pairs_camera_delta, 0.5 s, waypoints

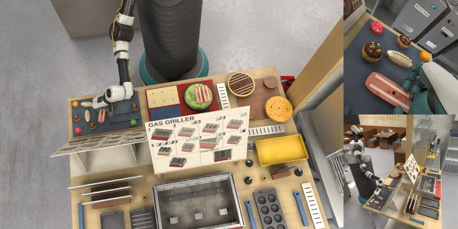R -373 -20 1667, 3 37 93, -100 -3 4, 18, tips 17 24 106, 17 70 107, 6 44 69, -10 40 61, -21 39 55. Base. Camera 1538, -2 -37 -93

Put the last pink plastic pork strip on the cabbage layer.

position x=-1 y=-18 z=-42 grip=-15 thumb thumb_x=+1 thumb_y=+10 thumb_z=-4 index index_x=+2 index_y=-11 index_z=-3 middle middle_x=+0 middle_y=+0 middle_z=-4 ring ring_x=+0 ring_y=+1 ring_z=-4 little little_x=+0 little_y=+1 little_z=-2 | base forward=+0 left=+0 turn_left=+0.0
